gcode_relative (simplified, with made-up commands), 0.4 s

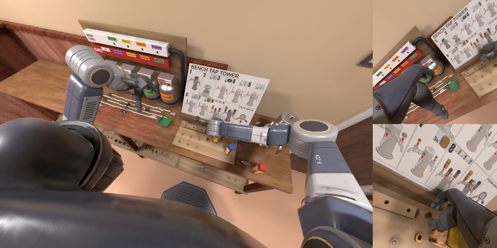R 516 -3 829, 0 1 -100, 99 -17 0, 27, tips 15 26 125, 24 67 126, 6 68 125, -10 41 66, -21 39 59. L 382 296 1130, 0 0 -100, -100 0 0, 96, tips 15 12 123, 21 -106 124, 4 -106 125, -13 -107 122, -28 -104 102. Base. Camera 99 25 1506, 50 18 -85, 33 -94 0

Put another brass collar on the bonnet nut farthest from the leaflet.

T1 G91 G1 X-1.4 Y-0.2 Z-19.8 A0.0 B0.0 C0.0 S26.7
T2 G91 G1 X-0.5 Y0.0 Z0.2
